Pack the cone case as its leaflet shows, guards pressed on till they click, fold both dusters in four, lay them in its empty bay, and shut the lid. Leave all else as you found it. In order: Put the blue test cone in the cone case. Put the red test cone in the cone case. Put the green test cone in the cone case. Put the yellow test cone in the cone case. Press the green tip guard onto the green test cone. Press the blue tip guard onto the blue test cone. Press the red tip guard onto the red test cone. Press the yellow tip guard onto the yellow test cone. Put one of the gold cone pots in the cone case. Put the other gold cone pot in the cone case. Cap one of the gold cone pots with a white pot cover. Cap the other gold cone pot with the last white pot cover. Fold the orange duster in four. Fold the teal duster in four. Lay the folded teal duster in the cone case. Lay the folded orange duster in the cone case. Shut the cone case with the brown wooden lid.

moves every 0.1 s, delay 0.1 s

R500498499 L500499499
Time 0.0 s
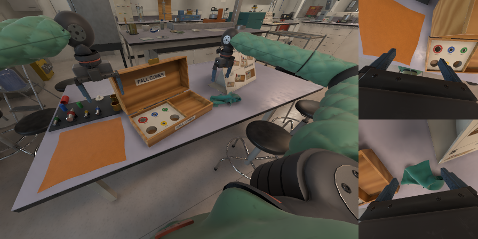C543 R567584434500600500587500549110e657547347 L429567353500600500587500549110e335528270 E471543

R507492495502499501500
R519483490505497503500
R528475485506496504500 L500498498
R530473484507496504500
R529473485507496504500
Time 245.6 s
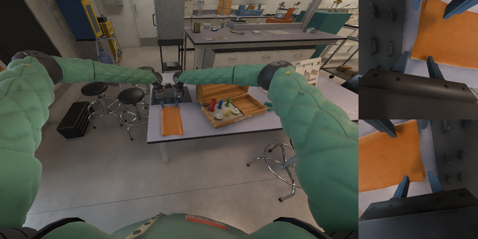C546 R496651430489599494490504599048e599557361 L471651429513599497510495401048e381544349 E500546

R501506498 L501507498
R500504498 L500504499
R501504499 L500503499
R501503500 L501503499
hold
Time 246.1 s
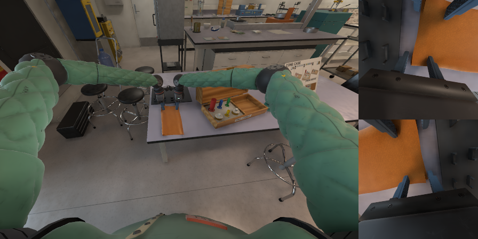C546 R496655430488599493490506599048e599559361 L471655429513599496510495401048e382546350 E500546

hold
R501503498499500500494 L501503498499500500494
R502503497499500500489 L501503496499500500488
R502503495e493505502 L501503495
R502503494499500500482 L501503494499500500489
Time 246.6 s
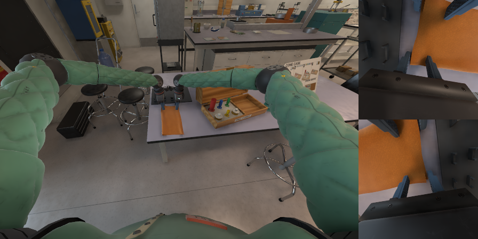C546 R496655430488599494490505599037e599559361 L471655429513599496510495401036e381546350 E500546

R501502492 L501502493
R501502492499500500490 L502502492498500500492
R501502492499500500490 L502502492
R502502493499500500496 L502502492499500500493
R501502494 L501502492
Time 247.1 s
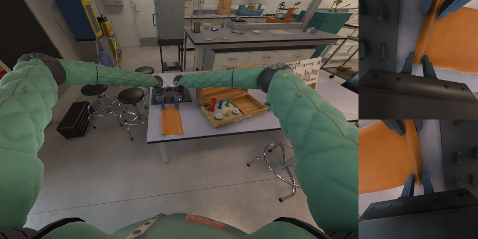C546 R496655428488599494490505599017e600558361 L471655427513599496510495401017e381546349 E500546

R501502495499500500494 L501502494499500500494
R501502495 L501502495
R501502495499500500496 L501502495499500500495
R501502495 L501502495
R501502495 L501502495500500500495
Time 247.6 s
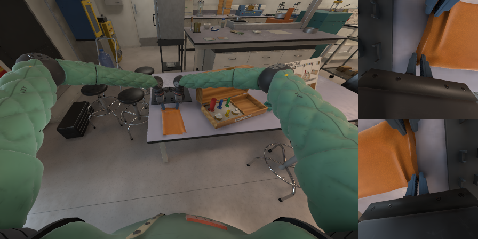C546 R496655427488599493490506599006e601558361 L471655425513599495510494401011e380546349 E500546

R501502494 L501502495500500500495
R502502494 L500503495
hold
L500503496
hold
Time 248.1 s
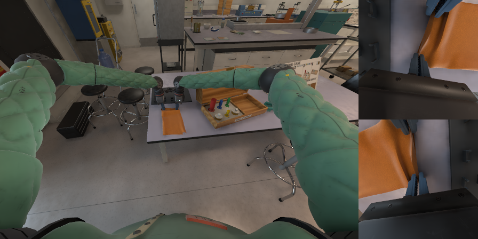C546 R496655425488599493490506599006e601558361 L472655424513599495510494401003e379546349 E500546

hold
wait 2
R502497498502500500500 L500498498501501501500
R502492497504500500500 L500492497503501501500e503496501
R502485496505500500500 L501485496505500501500
R502478495506500501500e503490500 L501478495506500501500
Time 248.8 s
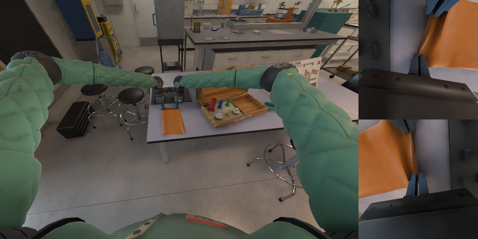C546 R497652424488599497490502599005e604555359 L472652423512599499510498401003e378542347 E500546

R501476494506500501495 L501476493506500501495
R501477493505500500500 L501477492505500500500
R502478492505500500500 L501478492505500500500e498490498
R502480492505500500500 L501481492505500501500
R502483493504500501500 L501482493504500501500
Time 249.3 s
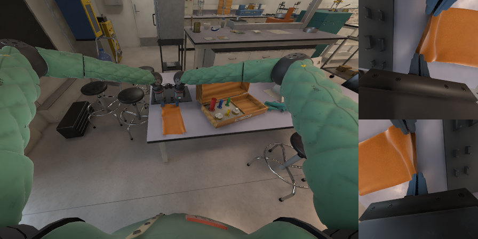C546 R497641421487599506490492599003e609547358 L472641420512599509510508401002e374533344 E500546

R501486494503500501500 L500487494503500501500
L500492497
hold
R501499499
R501498499
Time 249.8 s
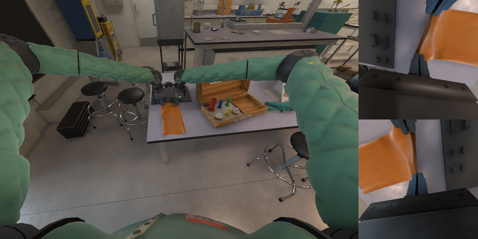C546 R497638420486599509490490599003e611545357 L472638419511599511510510401002e373531343 E500546

R501497498501500500500 L501497498
R502494493503500500500 L501494493503500500500
R502490488505500500500 L502490487505500501500
R503485482507500500500e507491497 L502485480507500501500e497490496
R503483478508500501500e509489495 L503483476508500501500e496487495
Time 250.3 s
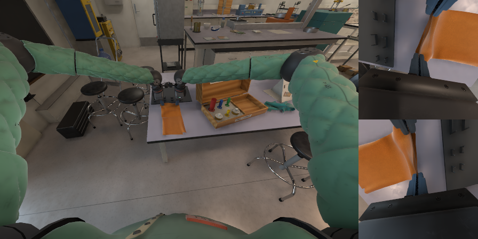C546 R497635416486598515490484598003e614541356 L473635414511598517510516402002e370528341 E500546

R504485475509500501500 L503483474509500501500
R504487474510500501500 L503487472510500501500
R504490473510500501500 L504490472511500501500
R504492473511500501500 L504493471511500501500
R504498473511500501500e508499496 L504496471511500502500e497498498
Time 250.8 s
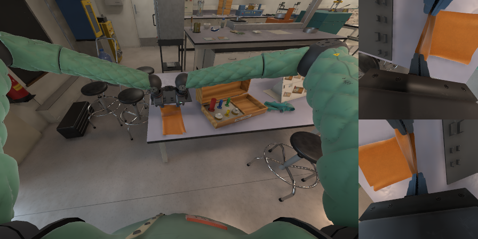C546 R499629403484594532491467594003e622536352 L474629401509593534509534406002e365522336 E500546

R504501473512500501500 L503500470511500502500e499502500
R504504473511500501500 L503504471511500502500e499509502
R504507472511500500500 L503508471510500501500e499514503
R504510474510500500500 L503510473510500501500
R503513475510501501500 L503511474510499501500
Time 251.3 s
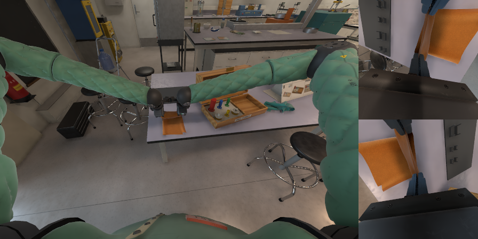C546 R501632390483585549491449585003e626538350 L476632387507585551508551414002e363525336 E500546

R503514477509501501500 L503514475509499501500
R503517478509500501500 L503516476509500501500
R503518480509500501500 L503518478509500501500
R503520481509500501500e499526502 L503520479509500501500
R502520482508500500500e496523503 L502522480508500501500e503540506
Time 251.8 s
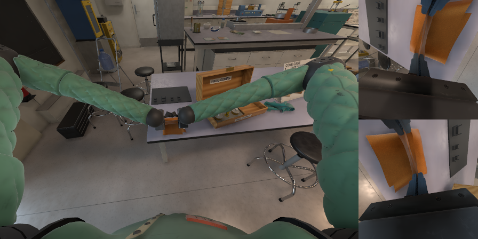C546 R502642380481576562493436577003e628550350 L477641375506576564508564423002e364538339 E500546

R502521484507500500500 L502523481507500501500e500547503
R502521486506500500500 L501521485506500501500
R502515491505500500500 L501515490505500501500
R502509495 L501508494
L501502497
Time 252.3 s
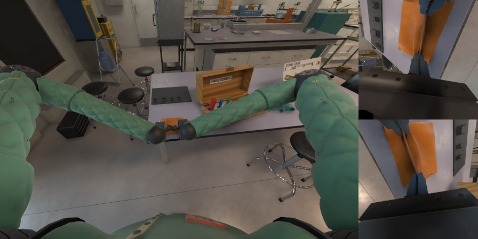C546 R502651374481570569493429570003e626560351 L478650369505570571507571430002e365553341 E500546

hold
hold
R502498499
R504498500500500500517 L501498500500500500518
R504495503 L501496503
R502493506500501500537 L500493505500500500538
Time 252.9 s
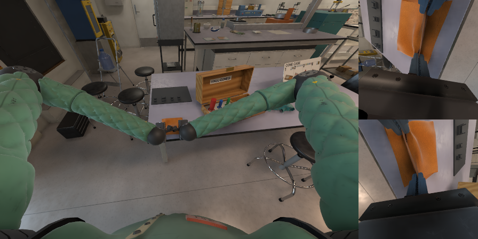C546 R503650374481570568493430571014e628559350 L478650369505570571507570429013e365553341 E500546

R499491507 L500490507
R499490506 L500490506
R501490498 L500490498
R503489489e503494499 L501489489
R504489484e505496498 L501489484
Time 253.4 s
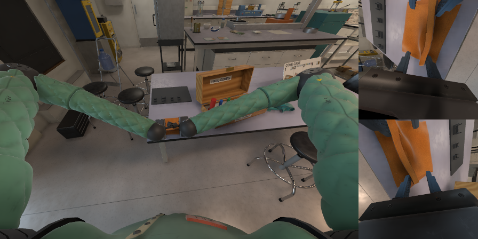C546 R504646376481571568493430571040e628556350 L478646371505571571507570429040e364550340 E500546

R504490485e505497498 L501490485
R503494490e502499499 L501493490
hold
hold
L500500499
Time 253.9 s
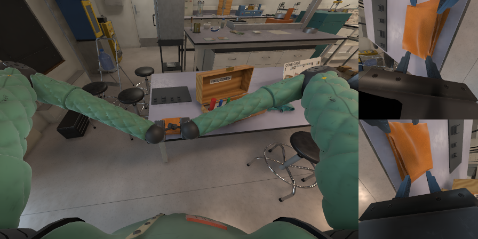C546 R505643371481570568493429571040e629555350 L478643367505570571507570429040e364549340 E500546

hold
hold
R500499498 L500499498
hold
hold
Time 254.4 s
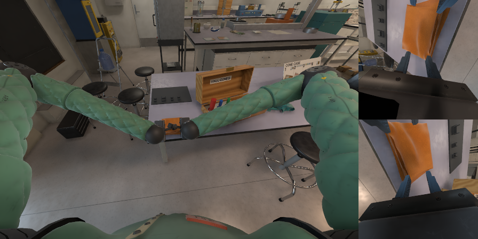C546 R505643371481570568493430571040e629555350 L478644366505570571507570429040e364549340 E500546

L500499499
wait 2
R503493498497502502500 L500495498498500500500
R506487497493504503500 L500491496495499499500
R509481496488507504500 L500488495493499498500e496486496
R511477495485509504500 L499487494492499498500
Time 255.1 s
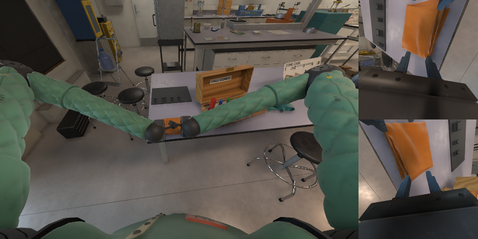C546 R507640370482576563499436577040e633552348 L478641365506574567509566425040e362546339 E500546

R512476495485510505500 L499485493490499498500
R512477496485510505500e517481489 L500484492489499498500
R512477499486511505500 L500482493489499497500
R512478501487513505500 L499482494489499497500
R513481502489515505500 L499482495489500497500
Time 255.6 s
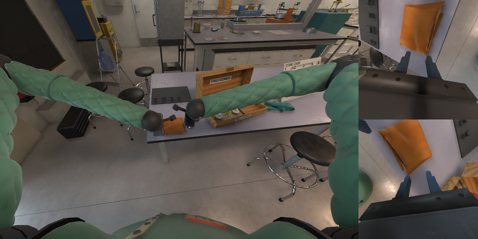C546 R513628370485588545521459589040e641543342 L477633362508585552513551415040e357538334 E500546

R514482504490516504500 L500482496489500498500
R514483506491516503500 L500482497489500498500e495482493
R514483506491516503500 L500480498489500498500
R514484507491517503500 L500479499489501498500
R513484506492517503500 L500479501489501497500
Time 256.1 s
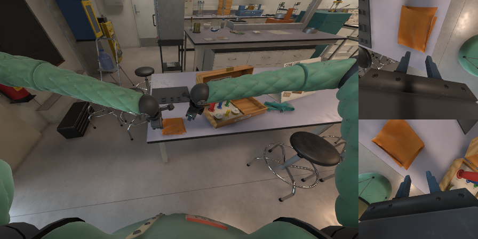C546 R520620373491594532549476584040e646540338 L477624361512593534514533407040e354529330 E500546

R513484506492516503500e505495495 L500479502489501497500
R514484507492517503500e508496494 L499478502489501497500
R514484507492517503500e508497494 L500478501489501498500
R513484507492516503500e506498495 L500478501489502498500
R513483507492516503500e506498495 L500480502490502497500
